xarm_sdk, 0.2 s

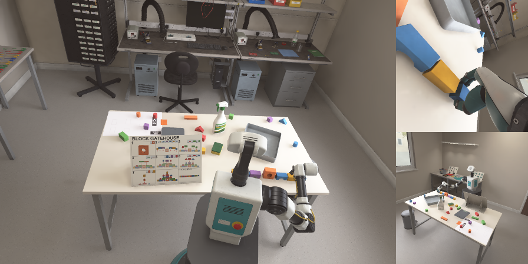R 540 -469 20, 6 -33 -94, 98 19 0, 31, tips 15 21 124, 23 67 125, 6 67 125, -10 42 56, -22 41 51. Base. Camera -709 110 1256, 77 9 -63, 19 -98 10
arm.set_servo_cartesian([540.2, -468.7, 20.4, -180.0, 19.6, 100.9])
arm.set_gripper_position(270)
arm.move_thumb(14.8, 21.4, 124.4)
arm.move_index(23.4, 66.6, 125.3)
arm.move_middle(6.0, 67.3, 125.3)
arm.move_ring(-10.0, 42.4, 56.0)
arm.move_little(-21.8, 41.4, 50.7)
base.move(0.0, 0.0, 0.0)

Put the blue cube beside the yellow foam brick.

arm.set_servo_cartesian([540.3, -468.5, 20.3, -180.0, 19.6, 100.8])
arm.set_gripper_position(262)
arm.move_thumb(14.3, 20.3, 124.4)
arm.move_index(23.4, 67.1, 125.3)
arm.move_middle(6.0, 67.8, 125.2)
arm.move_ring(-10.5, 41.9, 56.5)
arm.move_little(-21.4, 41.4, 50.6)
base.move(0.0, 0.1, 0.0)
